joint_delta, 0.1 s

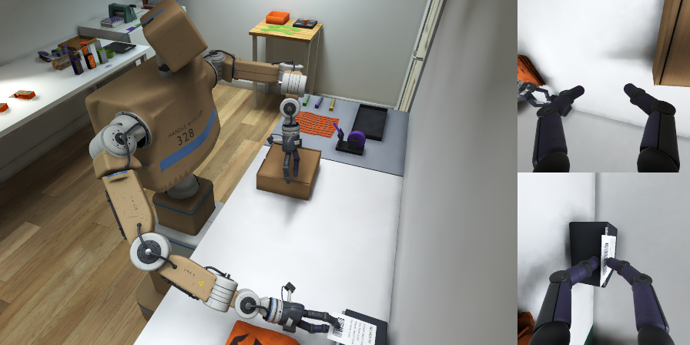R joints 43 34 -52 50 -1 6 58, 678 -354 76, 93 25 -28, 29 1 96, 8, tips 0 -14 146, 0 11 147. L joints 86 19 -72 98 -84 -10 74, 429 58 181, 20 -35 -92, 7 94 -34, 61, tips 0 39 146, 0 -38 147. Torso joints 493. Base. Camera 651 -811 947, -28 71 -64, 93 37 0

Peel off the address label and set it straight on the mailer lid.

R500500500500500500500492t500504500i500495500 L500500500500500500500501t500500500i500500500 B500500500
